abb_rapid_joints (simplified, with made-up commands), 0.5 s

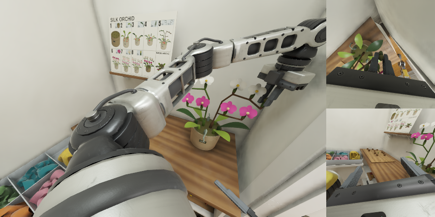R joints 31 31 -76 121 115 -24 80, 201 125 180, -24 97 2, 88 21 42, 110. L joints 107 32 -92 59 96 -104 19, 559 257 320, 1 5 -100, -16 -99 -5, 13. Torso joints 480. Base. Head 67 34. Camera 74 81 523, 32 77 -56, 92 -39 0
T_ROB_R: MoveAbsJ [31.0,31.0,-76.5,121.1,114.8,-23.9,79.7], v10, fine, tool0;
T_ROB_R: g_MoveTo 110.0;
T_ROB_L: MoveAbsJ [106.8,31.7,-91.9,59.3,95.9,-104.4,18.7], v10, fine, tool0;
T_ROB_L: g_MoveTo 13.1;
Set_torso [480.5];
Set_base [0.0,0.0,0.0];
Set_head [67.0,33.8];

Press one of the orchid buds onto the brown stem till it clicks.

T_ROB_R: MoveAbsJ [31.1,30.8,-76.4,120.8,114.9,-24.0,79.7], v10, fine, tool0;
T_ROB_L: MoveAbsJ [105.9,30.8,-94.2,58.6,96.6,-101.9,18.6], v30, fine, tool0;
T_ROB_L: g_MoveTo 0.3;
